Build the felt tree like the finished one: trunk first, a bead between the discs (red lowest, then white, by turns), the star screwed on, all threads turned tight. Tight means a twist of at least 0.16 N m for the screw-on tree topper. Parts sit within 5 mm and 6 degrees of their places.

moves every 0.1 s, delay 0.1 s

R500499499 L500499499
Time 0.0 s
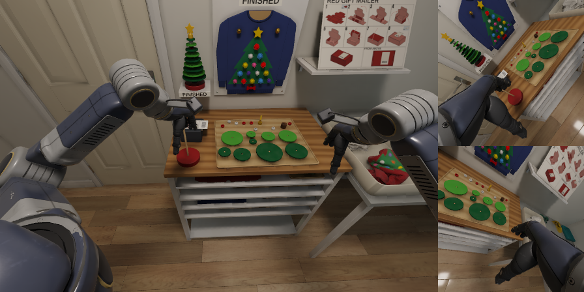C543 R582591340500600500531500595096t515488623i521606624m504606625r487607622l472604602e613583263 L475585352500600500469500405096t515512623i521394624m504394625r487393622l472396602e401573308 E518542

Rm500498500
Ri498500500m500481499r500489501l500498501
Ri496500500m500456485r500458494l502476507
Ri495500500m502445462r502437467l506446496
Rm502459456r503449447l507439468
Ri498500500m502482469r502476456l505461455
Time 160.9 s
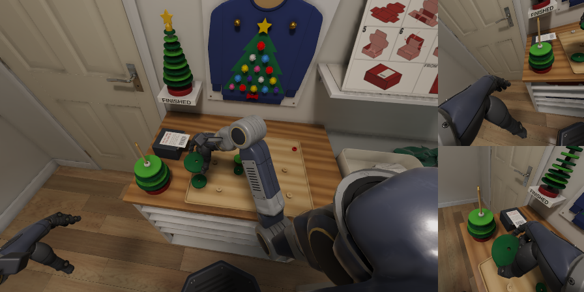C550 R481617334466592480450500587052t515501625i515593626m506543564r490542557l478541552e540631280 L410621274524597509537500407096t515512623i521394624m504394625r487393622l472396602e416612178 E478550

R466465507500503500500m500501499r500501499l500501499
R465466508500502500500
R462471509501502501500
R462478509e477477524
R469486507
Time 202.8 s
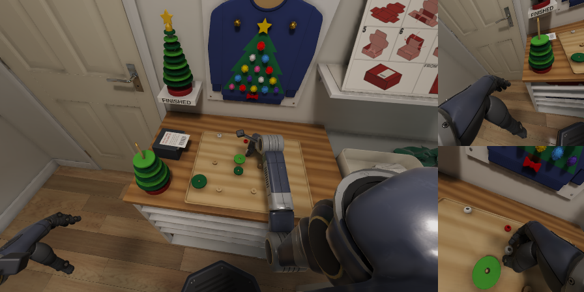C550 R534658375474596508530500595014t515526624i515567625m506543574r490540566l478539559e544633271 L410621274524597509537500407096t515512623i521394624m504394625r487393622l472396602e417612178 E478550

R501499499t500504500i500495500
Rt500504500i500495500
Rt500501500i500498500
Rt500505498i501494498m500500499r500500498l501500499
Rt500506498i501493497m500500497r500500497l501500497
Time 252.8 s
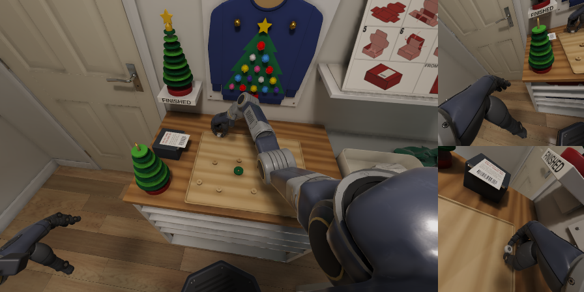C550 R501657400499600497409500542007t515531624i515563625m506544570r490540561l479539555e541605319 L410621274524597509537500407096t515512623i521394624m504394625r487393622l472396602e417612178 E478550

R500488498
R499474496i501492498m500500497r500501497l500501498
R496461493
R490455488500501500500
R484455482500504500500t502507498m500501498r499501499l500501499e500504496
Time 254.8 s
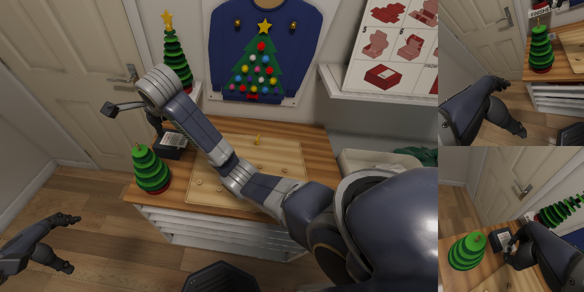C550 R452597346497600499453500588008t515530624i515562625m506545564r490542558l478541552e515607310 L410621274524597509537500407096t515512623i521394624m504394625r487393622l472396602e417612178 E478550

R484494480
R493497490
hold
hold
hold
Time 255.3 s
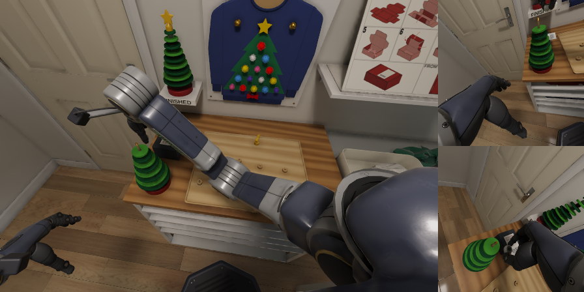C550 R445595339497600499454500589008t515530624i515562625m506545564r490542558l478541552e508603308 L410621274524597509537500407096t515512623i521394624m504394625r487393622l472396602e417612178 E478550

hold
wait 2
R502500499
R503500499
hold
hold
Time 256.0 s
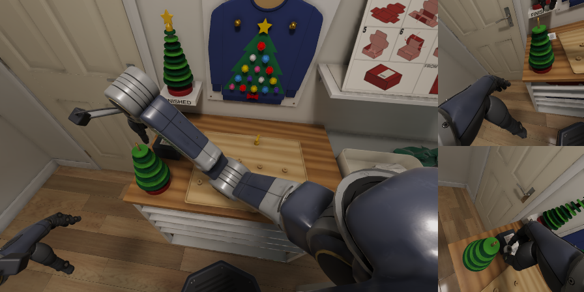C550 R446595339497600499454500589008t515530624i515562625m506545564r490542558l478541552e509604308 L410621274524597509537500407096t515512623i521394624m504394625r487393622l472396602e417612178 E478550

hold
R487500497
R475501495
R480502495
R491504497
R499507499
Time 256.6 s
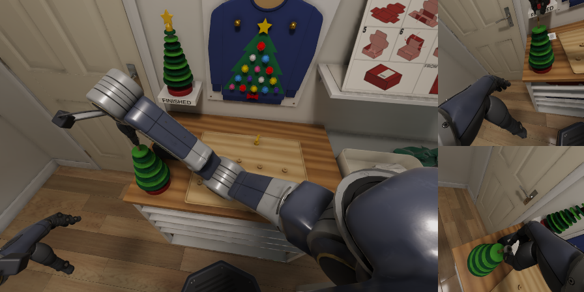C550 R438596338497600499454500589008t515530624i515562625m506545564r490542558l478541552e505601307 L410621274524597509537500407096t515512623i521394624m504394625r487393622l472396602e417612178 E478550

R502510500
R502510500
R502507499
R501503499
hold
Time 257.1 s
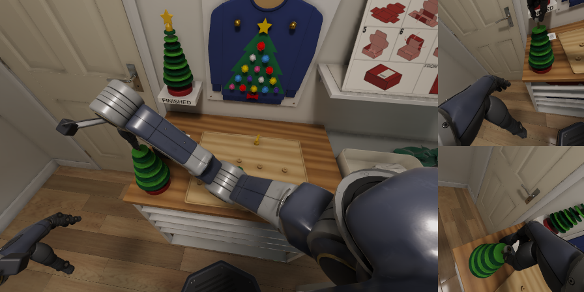C550 R437601338497600499454500589008t515530624i515562625m506545564r490542558l478541552e506604306 L410621274524597509537500407096t515512623i521394624m504394625r487393622l472396602e417612178 E478550

hold
hold
R502506500
R502511500
R502511499
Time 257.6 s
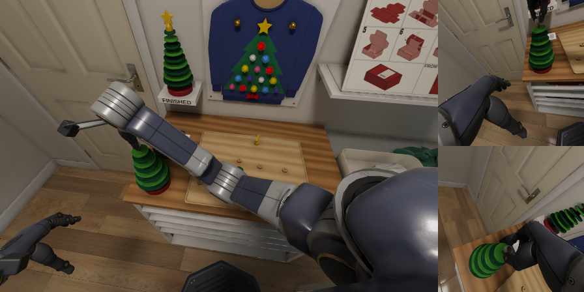C550 R437602338497600499454500589008t515530624i515562625m506545564r490542558l478541552e507605305 L410621274524597509537500407096t515512623i521394624m504394625r487393622l472396602e417612178 E478550

R501508499
R501504499
R501501500
hold
hold
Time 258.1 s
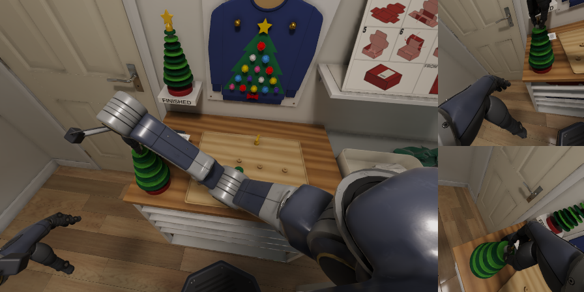C550 R437606338497600499454500589008t515530624i515562625m506545564r490542558l478541552e508607304 L410621274524597509537500407096t515512623i521394624m504394625r487393622l472396602e417612178 E478550

R502499499t501506499i501494499
R502498499t500502500i500498500
R502497500t500499500i500501500
R504495501t500498500i500502500
R515490506t500497500i500503500
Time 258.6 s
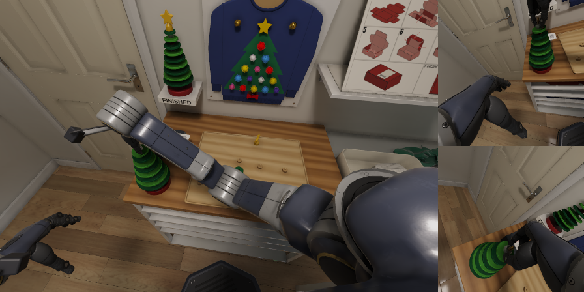C550 R437605338497600499454500589010t515529624i515564626m506545564r490542558l478541552e508607304 L410621274524597509537500407096t515512623i521394624m504394625r487393622l472396602e417612178 E478550

R527486511t500496500i500504500
R538488515499500501500t500488500i500512500m500500502r500500502l500499503e518503511
R546493516499499501500t500486500i500515500m500497505
R550503512498498503500m500498508r500499506
R550514508496497506500m500500507l500500502
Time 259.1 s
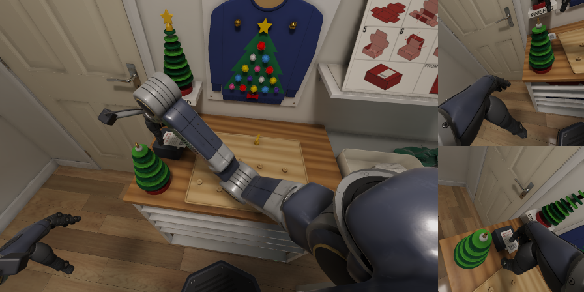C550 R456600345495600498453500588029t515516624i515578626m506543568r490542560l478540555e516608308 L410621274524597509537500407096t515512623i521394624m504394625r487393622l472396602e417612178 E478550

R549522504495496506500r500499505
R547525502496496506500m500501502l500500502
R546527502496497506500
R546528502496497506500r500500501l501500502
R545528502496496506500
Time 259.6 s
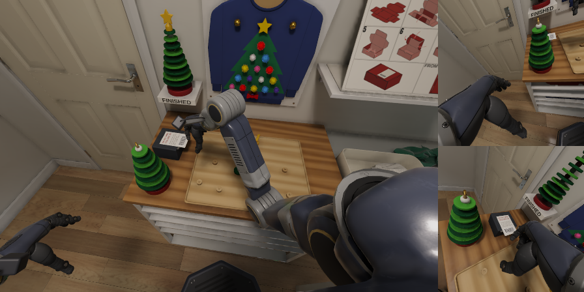C550 R484615347482598488447501585034t515513624i515581626m506544574r490540566l478540557e537625294 L410621274524597509537500407096t515512623i521394624m504394625r487393622l472396602e417612178 E478550

R545528502496496506500
R546527503496497506500l500500501
R545528502496497506500l500499501
R543531502496496506500
R541534502496496506500
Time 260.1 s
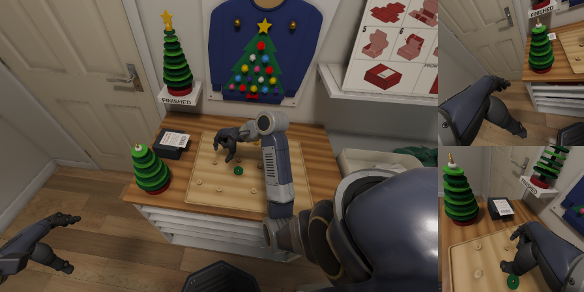C550 R505629348473594480442500581034t515513624i515581626m506544574r490540566l478539559e544630282 L410621274524597509537500407096t515512623i521394624m504394625r487393622l472396602e417612178 E478550

R536538502497498504500
R529539501
R520533500
R512524499
R506512499
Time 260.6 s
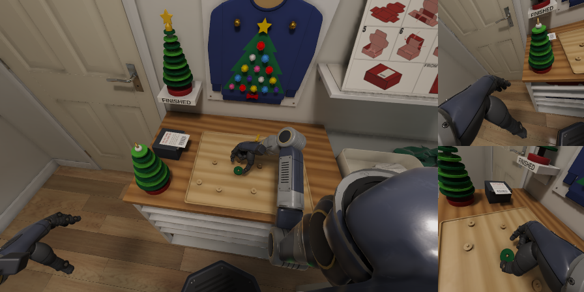C550 R521649349468592476440500580034t515513624i515581626m506544574r490540566l478539559e546632273 L409621274524597509537500407096t515512623i521394624m504394625r487393622l472396602e416612178 E478550

hold
hold
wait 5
R500499500
hold
R500500499
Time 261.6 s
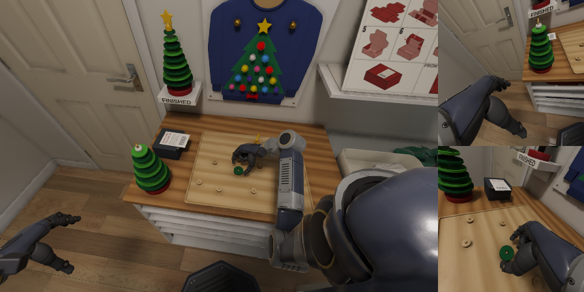C550 R521650349469592476440500580034t515513624i515581626m506544574r490540566l478539559e546632272 L410621274524597509537500407096t515512623i521394624m504394625r487393622l472396602e416612178 E478550

hold
R500501499
R500505499
R501511499
R501513499
R501511500
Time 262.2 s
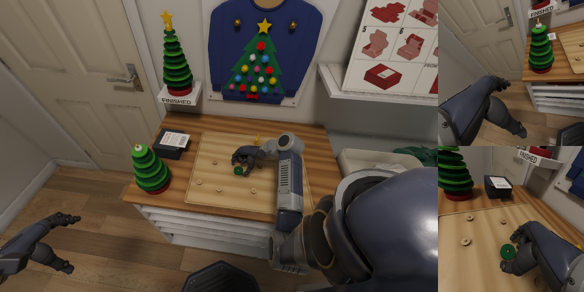C550 R521654349469592476440500580034t515513624i515581626m506544574r490540566l478539559e546633271 L410621274524597509537500407096t515512623i521394624m504394625r487393622l472396602e416612178 E478550

R500506500
hold
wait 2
R501500499t500505500i500495500
hold
Rt500505500i500495500
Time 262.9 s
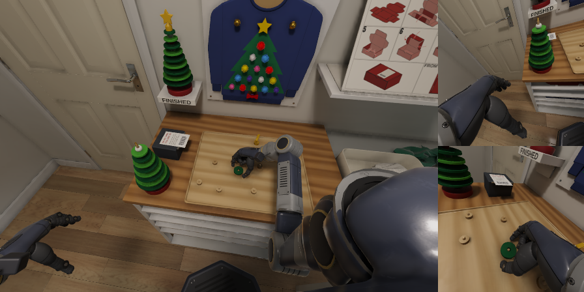C550 R521656349469592476440500580033t515514624i515580626m506544574r490540566l478539559e546633270 L410621274524597509537500407096t515512623i521394624m504394625r487393622l472396602e416612178 E478550

Rt500504500i500495500
Rt500504500i500494500
Rt500504500i500494500
Rt500504500i500494500
Rt500502500i500497499
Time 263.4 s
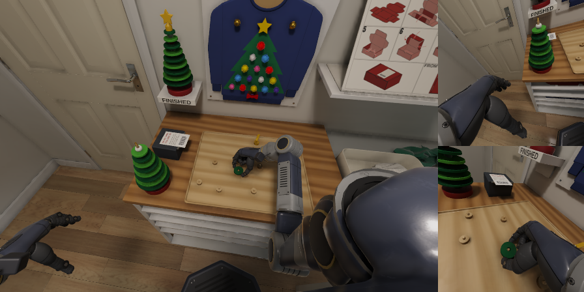C550 R521656349469592476440500580023t515520624i515571626m506544574r490540566l478539559e546633270 L410621274524597509537500407096t515512623i521394624m504394625r487393622l472396602e416612178 E478550

R501496499t500507499i500493498m500500499r500500499l501500499
R500489499t500512498i501488497m500500497r500500497l501500497
R497473499t501513497i502487497
R492459499t501514497i502486497m500500497r500500497l501500497
R484453498m500500497r500500497l501501498
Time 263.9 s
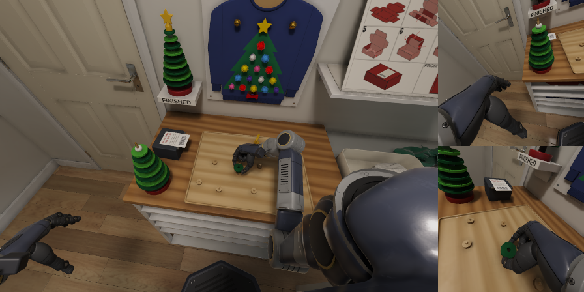C550 R519646349469592477440500580021t515521624i516570625m506544571r490540563l479539556e546632273 L409621274524597509537500407096t515512623i521394624m504394625r487393622l472396602e416612178 E478550

R476454496500501500500m500500497l501501498
R467459494500502500500m500500497r500500497l500500498
R460465494500503501500
R456469494500504501500m500500497r500501497l500500498
R455471493500504500500
